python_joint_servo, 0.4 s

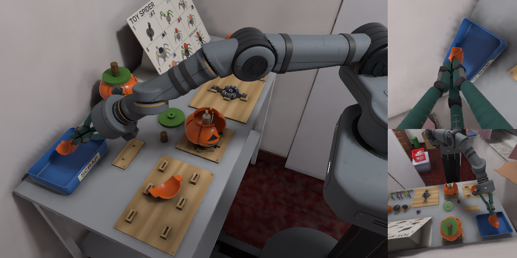R joints 59 -92 79 43 -66 19 -82, 793 195 126, 76 19 -62, -10 -91 -41, 5. Torso joints 801. Base. Camera 257 576 757, 29 -63 -72, -91 -42 0
arm.servo_j([1.033, -1.602, 1.373, 0.748, -1.158, 0.329, -1.425])
arm.gripper.move(0.005)
torso.move(0.801)
base.move(0.000, 0.000, 0.000)

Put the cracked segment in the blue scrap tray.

arm.servo_j([1.002, -1.573, 1.478, 0.605, -1.215, 0.327, -1.380])
arm.gripper.move(0.000)
